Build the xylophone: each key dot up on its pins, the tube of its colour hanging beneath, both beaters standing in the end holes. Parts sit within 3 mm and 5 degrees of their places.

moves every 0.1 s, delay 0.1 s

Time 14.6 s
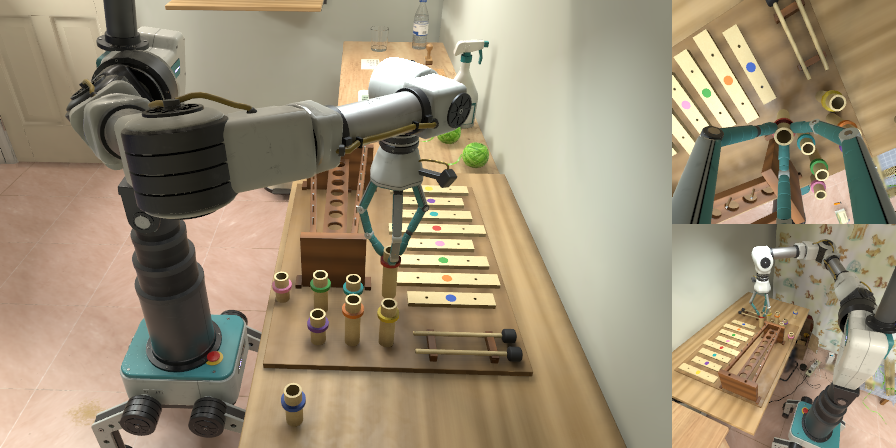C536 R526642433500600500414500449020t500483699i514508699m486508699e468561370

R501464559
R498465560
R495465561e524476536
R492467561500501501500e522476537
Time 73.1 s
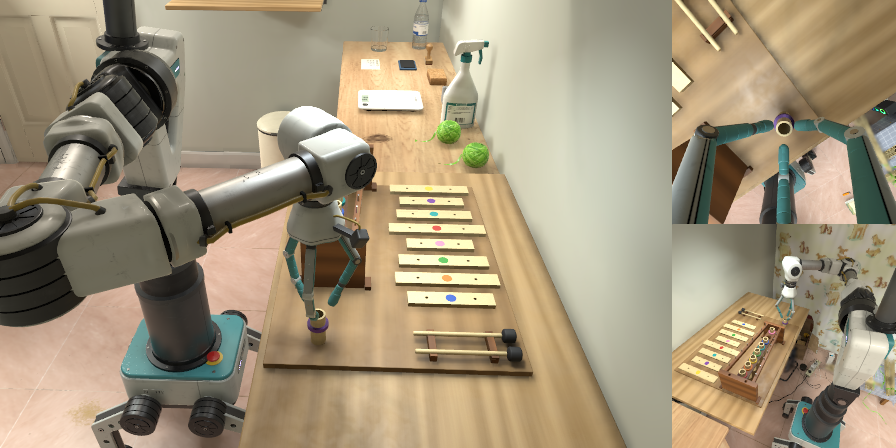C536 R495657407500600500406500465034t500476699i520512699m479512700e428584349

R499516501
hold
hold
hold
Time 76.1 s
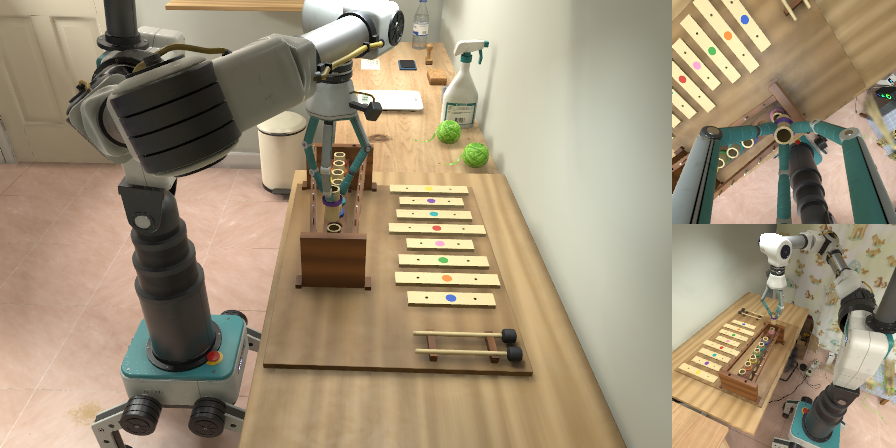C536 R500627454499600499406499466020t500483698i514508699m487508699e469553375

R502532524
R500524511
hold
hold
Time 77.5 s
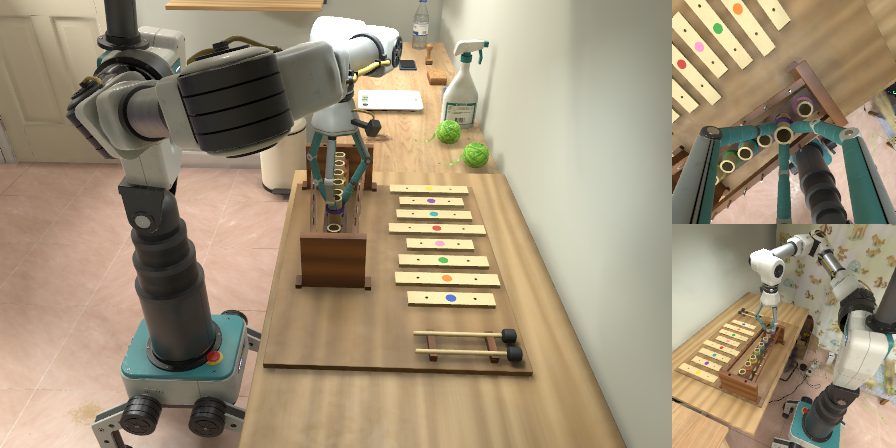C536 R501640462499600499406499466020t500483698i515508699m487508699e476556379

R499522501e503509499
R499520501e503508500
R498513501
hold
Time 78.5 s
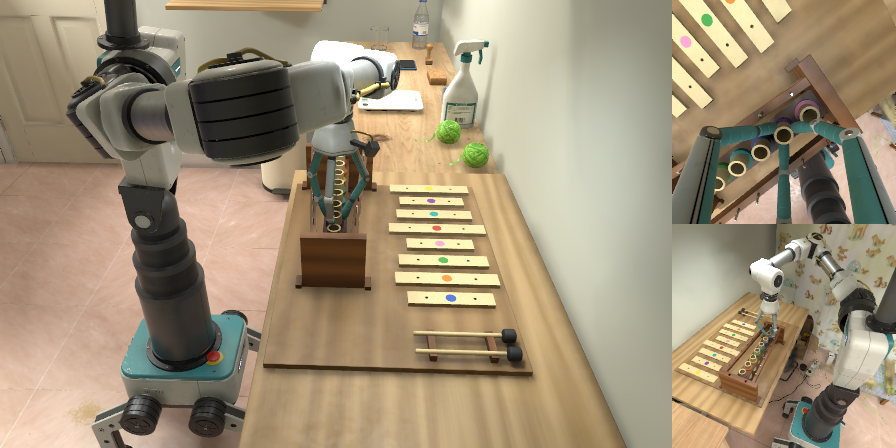C536 R501648462499600499406499466020t500483698i514508699m487508699e478559380

R499489501i501500500m499500500
R500481501500499500500t500499500i501501500m499501500
R504474502500494499500t500499500i501501500m499501500
R510471503500488499500
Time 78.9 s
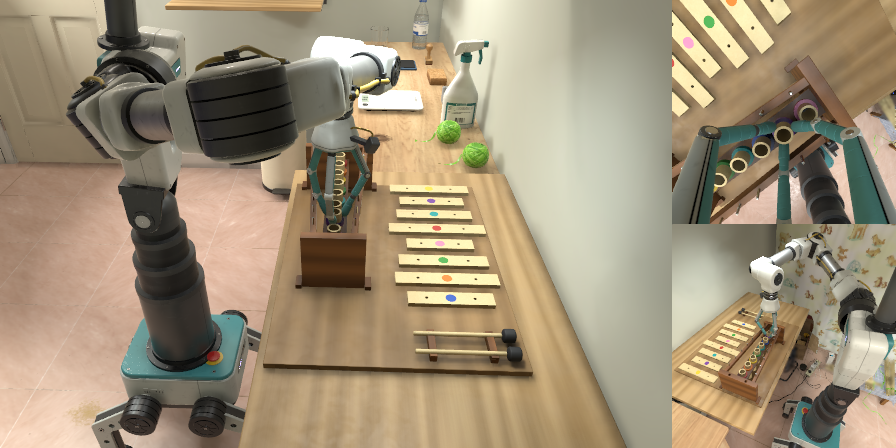C536 R501645462499600499406499465024t500481699i516509699m485509700e477557379

R526476506500478500500
R543485509500470500500i501501500m498501500
R558498511500465500500m497501500e523509520
R566508512500463500500t500499501i501501500e527512524
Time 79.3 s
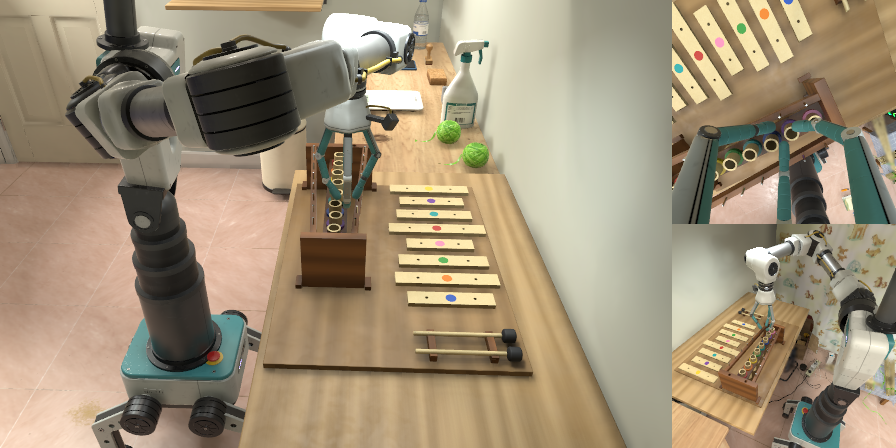C536 R511638464499600499419499441026t500480699i517510699m484510700e481557384

R569517513500464499500i501501500e530517528
R570524513500464499500e530521530
R568531512501464499500e529525529
R565536511501464499500
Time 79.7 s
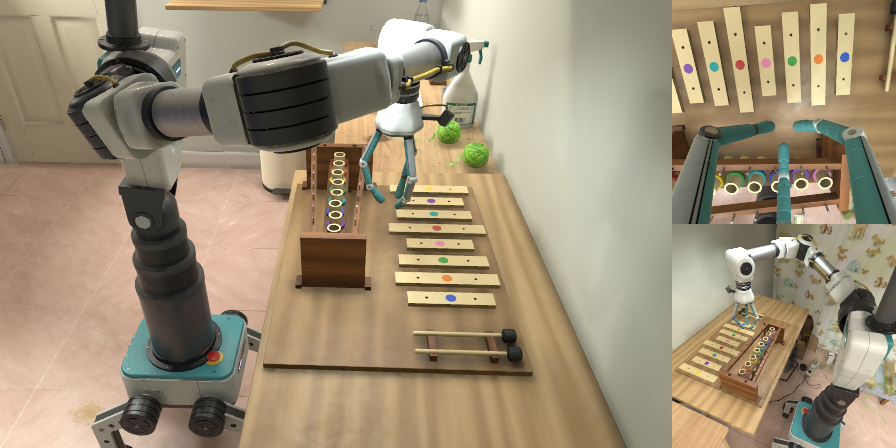C536 R535644468499600499451499413029t500479700i518511700m482510700e492563395

R555541510501465498500
R544543508500468498500
R528538505500476498500
R514529503500486498500
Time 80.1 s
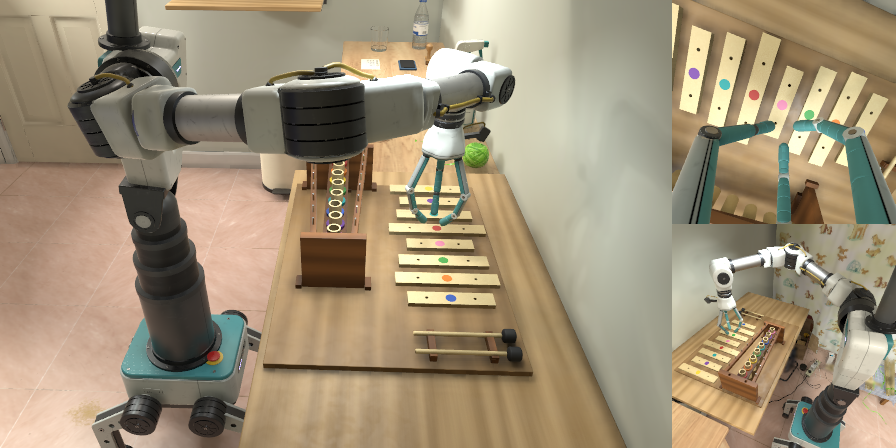C536 R554658472499600500489500401029t500479700i518511700m482510700e499573404

R504517502
R500508501500498499500
R499502501
hold
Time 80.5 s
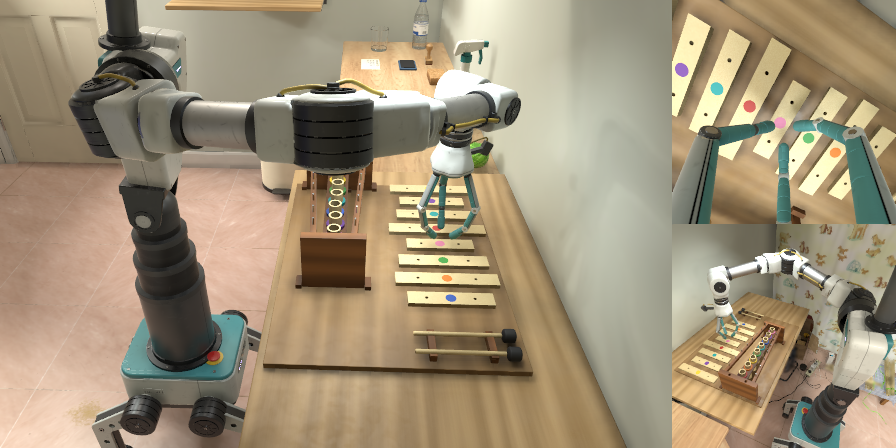C536 R556664472500600500497500400029t500479700i518511700m482510700e500576404

hold
R499504501t500497500i502501500m498502500
R499511501t500492500i507504500m493504500
R499516501t500487500i511506500m489507500
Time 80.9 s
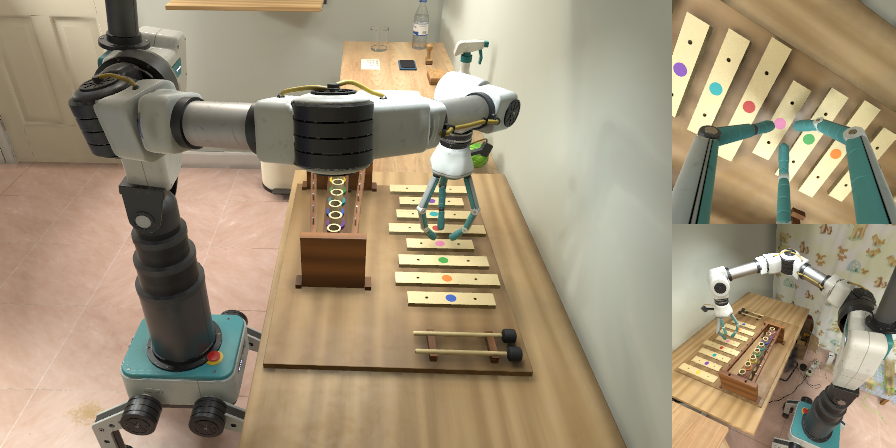C536 R556666472500600500497500400035t500476700i521512700m479512700e500576405

R500517501500499500500
R499517501
R499516501
R499510500500500500500
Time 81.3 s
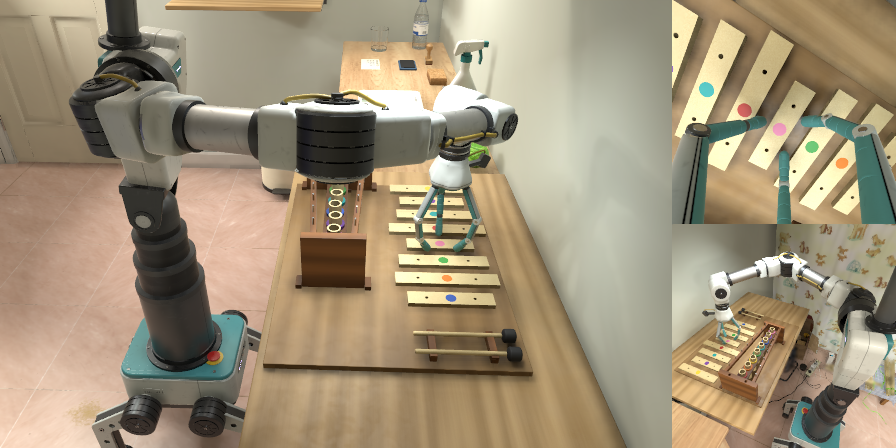C536 R556672472500600500498500400055t500466700i530517700m470517700e501580405

hold
R499501501
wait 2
Rt500506500i495497500m505497500
Rt500511500i491495500m509494500
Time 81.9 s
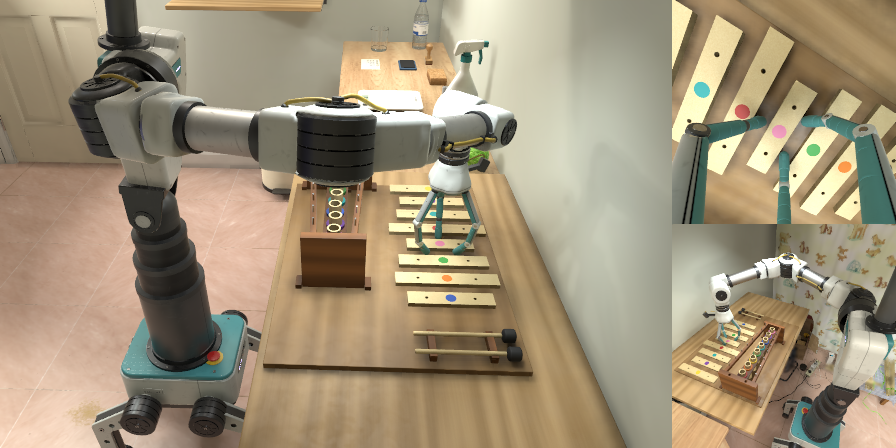C536 R556673472500600500498500400055t500466700i530517699m470517699e501580405

Rt500504499i495497499m505497499
Rt500508498i490494498m511494498
Ri491494497m509494497
Rt500509498
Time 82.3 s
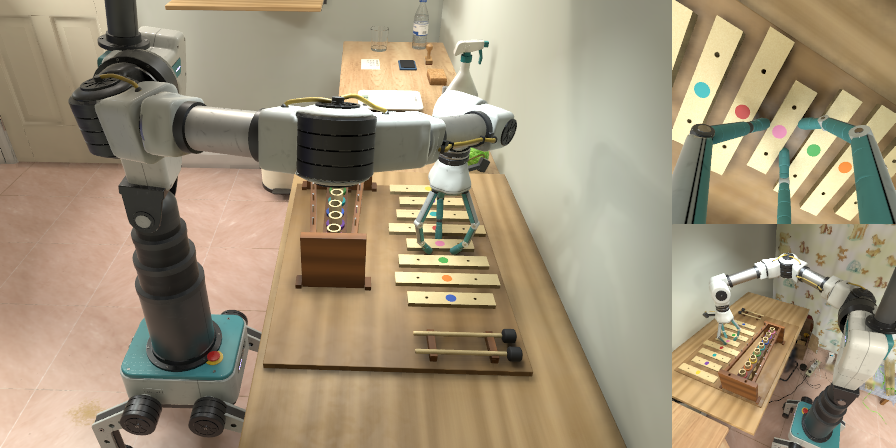C536 R556673472500600500498500400040t500472699i522514699m478514698e501580405

R499495500i495494499m504494499
R499487500i497494499m502494499
R498473498t500510498i498493499
R496458496e494478494
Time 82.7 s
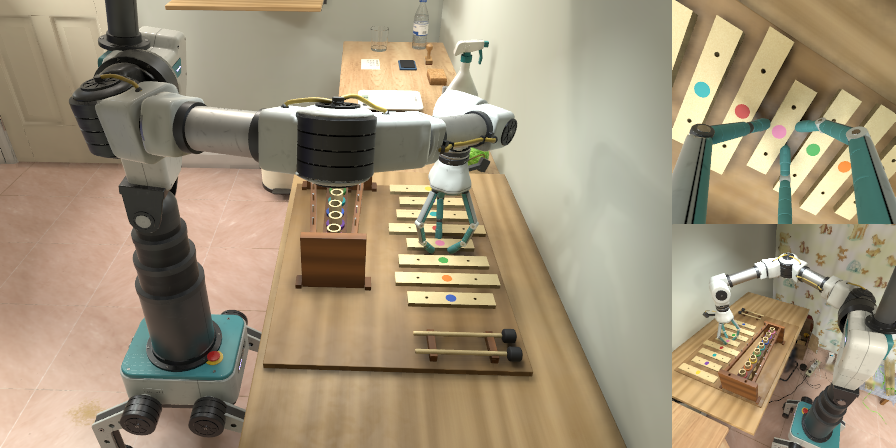C536 R556672472500600500498500400036t500472699i519513698m481513698e501580405

R488449491t500509498i498493499m502493499
R478446488
R468448484
R460452483i499492499m501493499
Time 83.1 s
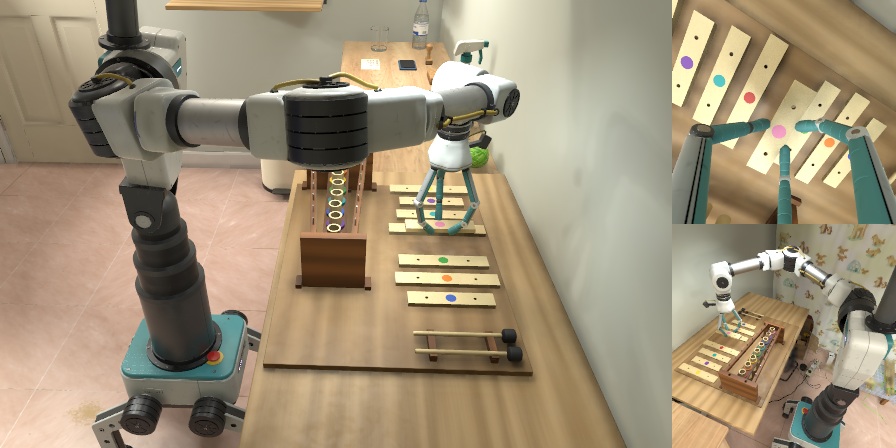C536 R552655469501600500498500400036t500472699i519512698m480513698e495569398

R455457482
R450462482500501501500
R447467481
R444472482e467488467
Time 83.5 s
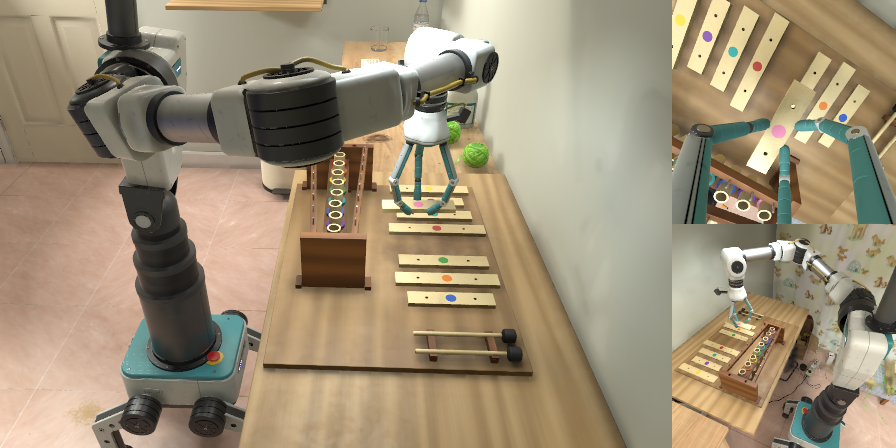C536 R537640462501600500497500400037t500472699i520512699m480512698e486563386

R442478481
R440485482
R440492483
R443501484
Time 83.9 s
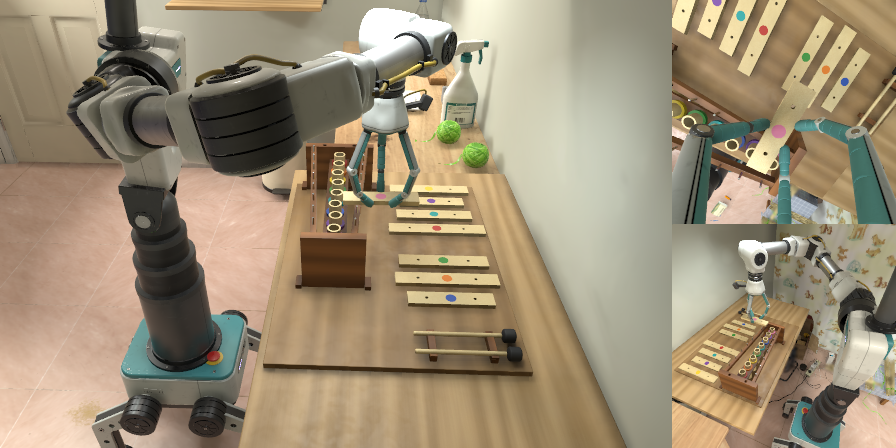C536 R517634455501600501497501400037t500472699i520512699m480512698e474561375

R452508487
R466513491e481510483
R480512496e488505490
Re494502495
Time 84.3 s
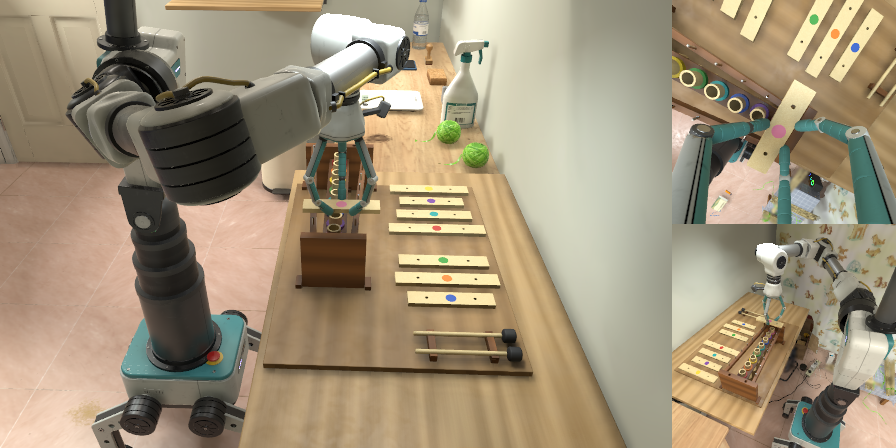C536 R502636450501600500497500400037t500472699i520512699m480512698e467564368

hold
hold
hold
hold
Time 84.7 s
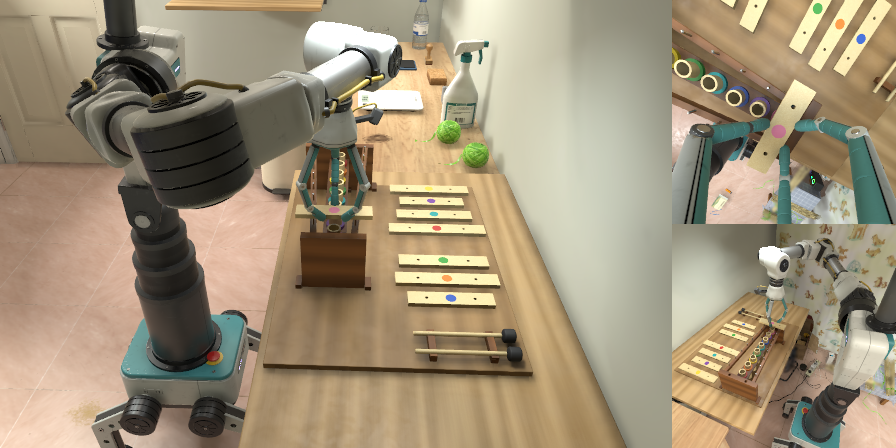C536 R501638450500600500497500400037t500472699i520512699m480512698e467564368

R499499501
hold
R499500501i499493499m500493499
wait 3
R499500500501500499500
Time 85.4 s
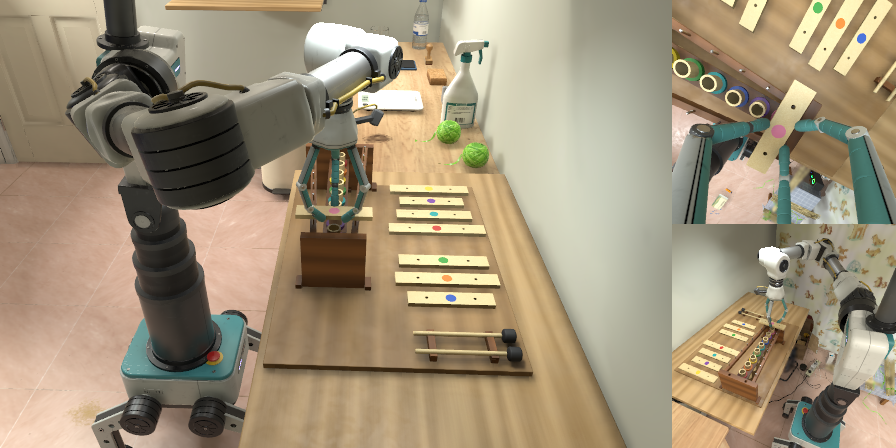C536 R501638450500600500497500400037t500472699i520512699m480512698e467564368

R499501500503500499500
R498505500
R498508500
R499512501
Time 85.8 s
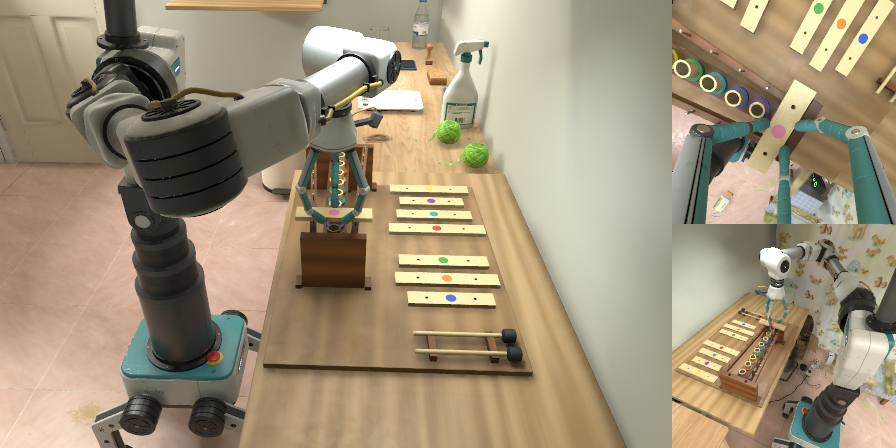C536 R500640449501600503497503400037t500472699i520512699m480512698e465566366

R499512501
R499509501
hold
hold
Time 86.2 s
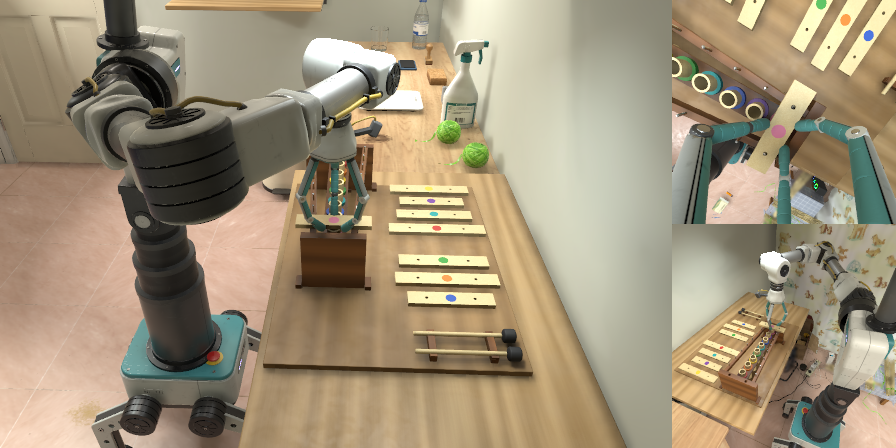C536 R500643449500600503497503400037t500472699i520512699m480512698e465567366

hold
R499498501t500507498i499495499m500495499
R499497501t500502500i500498500m500498500
R499495501t500499500i501500500m499500500
R499494502t500499500i502501500m499501500
R500488502t500499500m498501500
